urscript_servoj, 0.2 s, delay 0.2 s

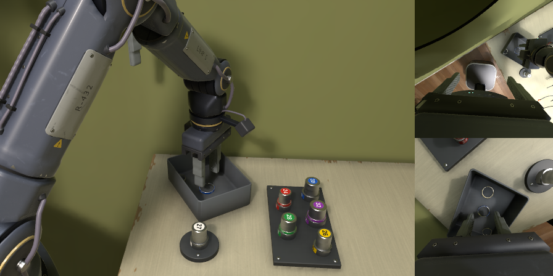R joints -14 40 -16 95 -14 48 95, 499 -200 48, 0 0 -100, -99 -11 0, 46. L joints -38 33 -1 72 -15 87 40, 446 -10 286, 0 0 -100, 0 -100 0, 110. Torso joints 470. Camera -46 -632 586, 66 52 -54, 62 -78 0
servoj([-0.2397, 0.6941, -0.2737, 1.6574, -0.2423, 0.8329, 1.6567]) # right
rq_move(149) # right
servoj([-0.6669, 0.5776, -0.0117, 1.2637, -0.2685, 1.5209, 0.7006]) # left
rq_move(0) # left
set_torso([0.470])

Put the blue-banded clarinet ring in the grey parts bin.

servoj([-0.3095, 0.5534, -0.2788, 1.5796, -0.2368, 1.0647, 1.6533]) # right
